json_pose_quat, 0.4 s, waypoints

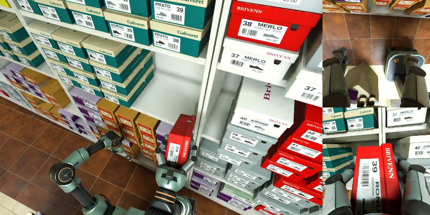R 337 -87 1319, 97 15 17, 16 -99 0, 62, tips 0 -43 145, 12 37 147, -12 36 146. L 410 362 650, 0 0 -100, 0 -100 0, 126, tips 0 75 145, 12 -74 147, -12 -74 147. Camera 54 -191 1886, 53 31 -79, 45 -89 -5
{"right": {"position": [0.337, -0.087, 1.319], "rotation": [0.060, -0.641, -0.050, -0.764], "gripper": 0.062, "thumb": [0.000, -0.043, 0.145], "index": [0.012, 0.037, 0.147], "middle": [-0.012, 0.036, 0.146]}, "left": {"position": [0.410, 0.362, 0.650], "rotation": [0.001, 1.000, 0.000, -0.001], "gripper": 0.126, "thumb": [0.000, 0.075, 0.145], "index": [0.012, -0.074, 0.147], "middle": [-0.012, -0.074, 0.147]}}

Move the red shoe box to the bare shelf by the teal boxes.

{"right": {"position": [0.479, -0.001, 1.315], "rotation": [0.152, -0.581, -0.115, -0.791], "gripper": 0.047, "thumb": [0.000, -0.009, 0.136], "index": [0.012, 0.009, 0.140], "middle": [-0.012, 0.008, 0.140]}}
